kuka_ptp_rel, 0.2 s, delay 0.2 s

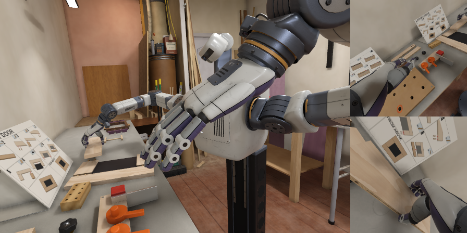R joints 56 103 -62 106 60 -57 29, 428 -639 75, -11 -33 -94, 95 -31 0, 73, tips 15 5 125, 22 92 125, 4 93 125, -13 88 122, -27 90 109. L joints 137 71 -111 105 123 -72 5, 468 271 282, -14 -21 -97, -82 57 0, 36, tips 68 -88 86, 32 -134 106, 5 -144 112, -22 -135 107, -47 -114 93. Torso joints 624. Base. Camera 668 450 386, -61 -77 -18, -77 63 -8

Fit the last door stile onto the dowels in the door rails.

R: PTP_REL {A1 -0.03, A2 0.02, A3 -0.07, A4 -0.13, A5 0.08, A6 0.17, A7 -0.09}
R: GRIP(58.4)
L: PTP_REL {A1 0.04, A2 -0.10, A3 0.02, A4 0.07, A5 -0.03, A6 0.03, A7 0.15}
L: GRIP(35.8)
SET_base({forward 0.0, left 0.0, turn_left -0.91})
